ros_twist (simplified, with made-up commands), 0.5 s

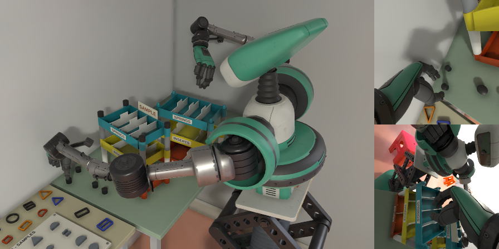R 370 -196 315, 13 29 -95, -83 55 5, 16, tips 15 31 124, 24 63 126, 6 62 126, -10 41 66, -22 39 60. L 690 230 53, -1 -1 -100, -75 67 0, 38, tips 15 -20 124, 24 -73 125, 7 -74 125, -10 -40 66, -21 -40 59. Base. Camera -197 1023 978, 38 -75 -53, -88 -47 3

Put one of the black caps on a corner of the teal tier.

right_twist: {linear: {x: 0.000, y: 0.000, z: 0.000}, angular: {x: 0.00, y: 0.00, z: 0.00}}
right_gripper: {position: 0.016}
right_thumb: {thumb_x: 0.000, thumb_y: 0.000, thumb_z: 0.000}
right_index: {index_x: 0.000, index_y: 0.000, index_z: 0.000}
right_middle: {middle_x: 0.000, middle_y: 0.000, middle_z: 0.000}
right_ring: {ring_x: 0.000, ring_y: 0.000, ring_z: 0.000}
right_little: {little_x: 0.000, little_y: 0.000, little_z: 0.000}
left_twist: {linear: {x: 0.000, y: 0.001, z: -0.020}, angular: {x: 0.00, y: 0.00, z: 0.03}}
left_gripper: {position: 0.038}
left_thumb: {thumb_x: 0.000, thumb_y: 0.000, thumb_z: 0.000}
left_index: {index_x: 0.000, index_y: 0.000, index_z: 0.000}
left_middle: {middle_x: 0.000, middle_y: 0.000, middle_z: 0.000}
left_ring: {ring_x: 0.000, ring_y: 0.000, ring_z: 0.000}
left_little: {little_x: 0.000, little_y: 0.000, little_z: 0.000}
cmd_vel: {linear: {x: 0.000, y: 0.000}, angular: {z: 0.000}}
